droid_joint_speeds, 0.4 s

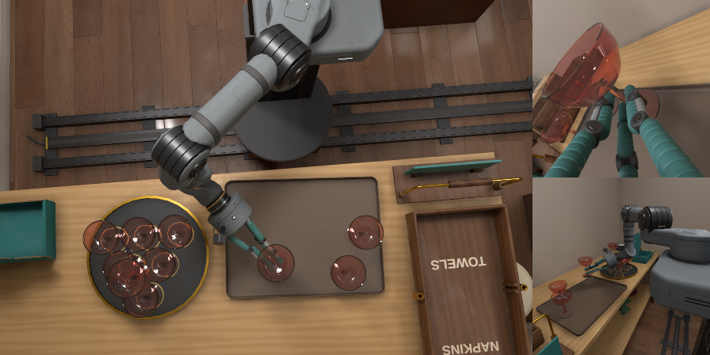R joints 23 25 77 109 70 84 -31, 621 -99 986, 72 61 -33, 65 -76 0, 17. Torso joints 911. Base. Camera 617 -128 2253, -17 2 -99, 8 100 1

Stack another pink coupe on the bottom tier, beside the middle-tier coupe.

[0.27, 0.21, -0.34, 0.28, -0.14, -0.03, 0.07, 1.00, 0.000, 0.000, 0.000, 0.000]
